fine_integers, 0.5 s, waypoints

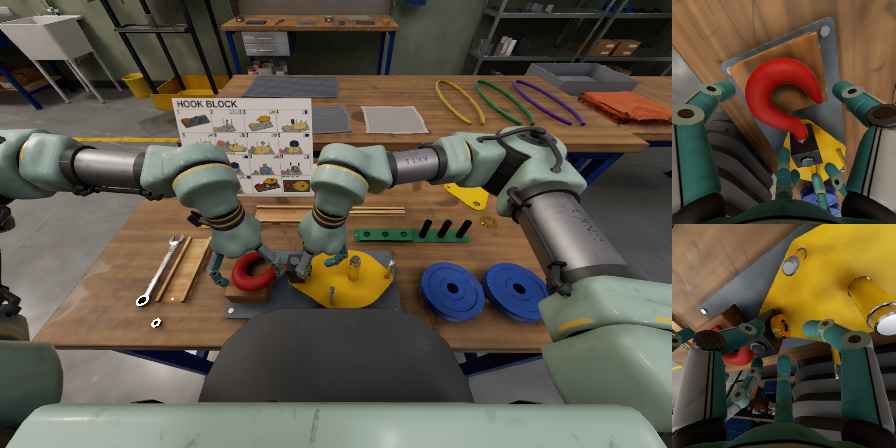R 359 51 929, 0 24 -97, -86 -49 -12, 50, tips 0 -33 147, 28 17 146, -28 16 147. L 353 184 924, -1 -1 -100, 99 17 -1, 116, tips 0 66 146, 57 -33 146, -57 -33 147. Base. Head 0 50. Camera 103 1 1360, 64 0 -77, 0 -100 0
35935,5060,92874,-25358,14526,1828,4953,0,-3311,14714,2790,1659,14643,-2838,1629,14676,35304,18418,92385,-20241,-24022,248,11624,0,6638,14636,5743,-3332,14619,-5654,-3324,14662,0,0,0,17,8710

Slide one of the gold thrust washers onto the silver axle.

35929,5065,92892,-25358,14528,1826,5017,0,-3308,14719,2826,1670,14651,-2860,1630,14681,35304,18418,94185,-20261,-23976,375,11680,0,6705,14628,5770,-3356,14628,-5693,-3334,14657,5,13,2,9,8710
